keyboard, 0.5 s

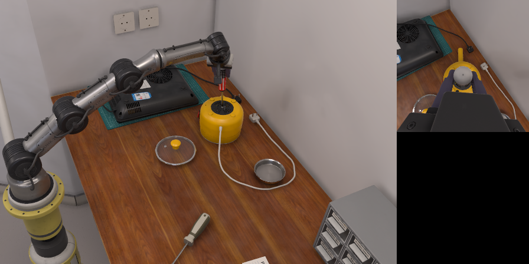R 113 908 1267, 13 83 54, 98 -3 -19, 33. Camera 1934, 2 69 73, 100 -3 0

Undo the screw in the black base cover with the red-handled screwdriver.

> a1 r11 s1 x33
